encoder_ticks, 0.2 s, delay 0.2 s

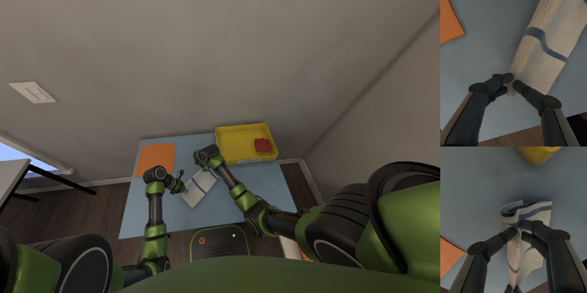R joints -28 9 90 14 -62 158, 514 40 876, -1 0 -100, -67 -74 1, 3, tips 0 -3 143, 12 18 146, -12 17 146. L joints 2 -11 113 36 -112 65, 391 171 876, 17 -1 -99, -50 -87 -8, 3, tips 0 7 145, 12 -8 149, -12 -17 144. Torso joints 704. Base. Head -8 56. Camera 103 -9 1698, 55 -8 -83, -14 -99 0
1726,2150,3077,2211,1341,3847,3,0,-3,143,12,18,146,-12,17,146,2075,1920,3330,2462,779,2789,3,0,7,145,12,-8,149,-12,-17,144,704,0,0,2048,1958,2686

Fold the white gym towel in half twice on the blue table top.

1704,2267,2839,2216,1467,3836,0,0,5,140,12,10,144,-12,9,144,2152,2018,3158,2434,781,2687,0,0,-6,139,12,9,141,-12,-16,144,704,0,0,2048,1957,2685
